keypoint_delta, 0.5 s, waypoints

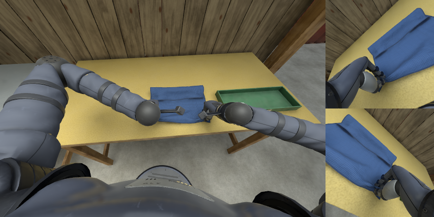R 213 498 291, 0 100 0, -8 0 100, 3, tips 14 32 125, 22 49 125, 4 50 126, -13 47 121, -28 52 109. L -36 477 281, 0 100 0, 8 0 -100, 0, tips 15 -35 123, 24 -46 124, 6 -45 124, -10 -43 56, -22 -42 51. Base. Camera 1314, 0 83 56, 100 0 0

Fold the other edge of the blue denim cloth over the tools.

R502498503500500506500500498t506544479i497478489m501490494r500500500l500498500 L501500502500501499501501499t504467484i493517491m497515490r500500500l501501501 B500500500
